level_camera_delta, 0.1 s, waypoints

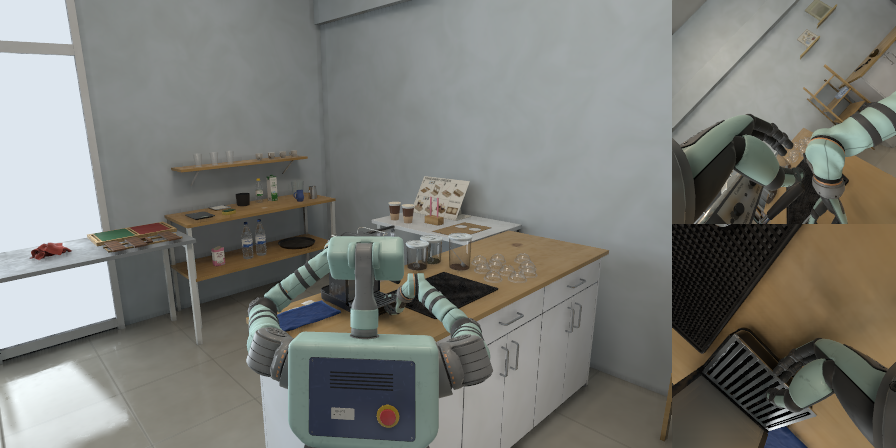R 173 721 1639, -62 15 77, 10 99 -12, 18, tips 13 24 104, 20 54 106, 6 54 105. L 148 525 1472, 54 79 30, -69 61 -39, 27, tips 13 -19 104, 20 -59 105, 6 -59 106. Base. Camera 784, -1 24 97, 100 3 0

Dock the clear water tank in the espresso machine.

R499500501500500500499t500500500i499500499m500500500 L500500500500499500501t500500500i500500500 B500500500
